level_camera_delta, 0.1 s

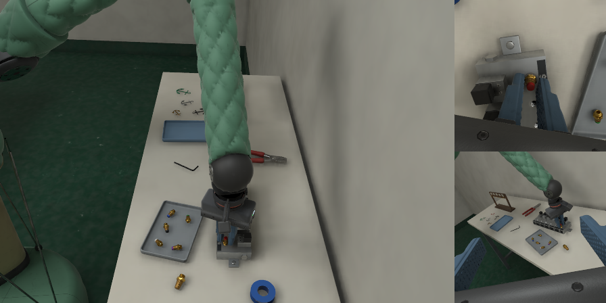R -355 336 260, 64 19 74, 74 9 -67, 110. L 32 714 578, 0 100 0, -94 0 34, 16. Camera 1563, 3 62 78, 100 -5 0

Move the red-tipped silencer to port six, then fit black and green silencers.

R500500500 L500500499500500500484
